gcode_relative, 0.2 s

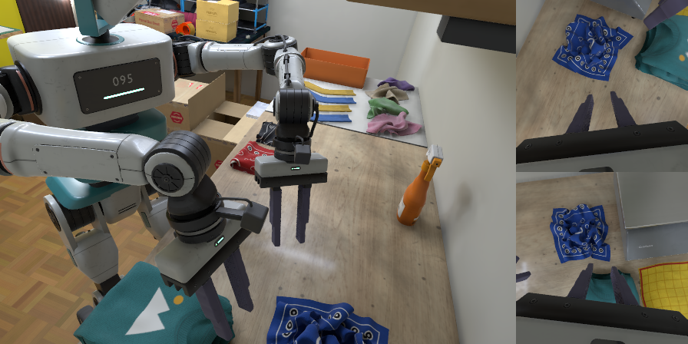R 679 -134 1002, 30 11 -95, 17 -98 -6, 42. L 620 70 979, 26 -16 -95, -54 -84 0, 40. Base. Camera 868 -337 1466, -53 62 -58, 72 69 9

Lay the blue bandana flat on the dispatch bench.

T1 G91 G1 X7.7 Y-3.5 Z-3.7 A-0.2 B-3.1 C6.7 S41.7
T2 G91 G1 X8.2 Y-12.7 Z-4.4 A-0.6 B-0.7 C4.9 S40.3
